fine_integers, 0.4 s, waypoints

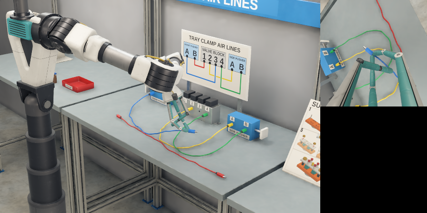R 435 -444 81, 16 -39 -91, -35 84 -42, 32, tips 0 53 154, 7 -1 196, -6 -2 195. Base. Camera -1097 -1633 980, 70 61 -38, 66 -75 0
43518,-44445,8105,-5918,29330,-6483,3160,0,5302,15414,725,-76,19564,-611,-155,19516,0,0,0

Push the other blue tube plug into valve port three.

49507,-39607,8936,-11037,26986,-5961,4024,0,5307,15404,-1176,-276,18773,1349,-394,18687,-17,4,-2
